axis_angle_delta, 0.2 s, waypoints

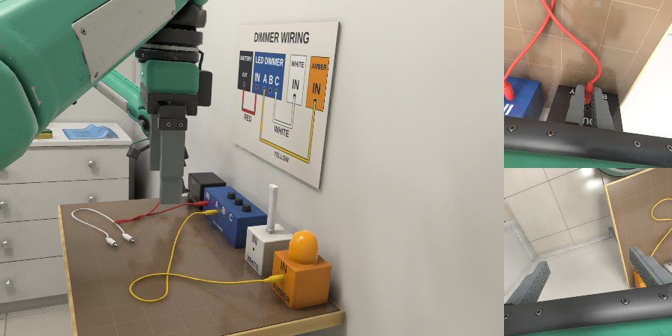R 449 -335 288, 0 0 -100, 0 100 0, 110. L 574 350 50, 34 4 -94, -14 99 -1, 10. Base. Camera 396 -806 424, 30 92 -25, 95 -29 8

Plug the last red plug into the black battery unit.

right position: 0.0 0.0 0.0
left position: 0.5 0.4 -0.1; gripper: 0.0
base: 0.0 0.0 0.0
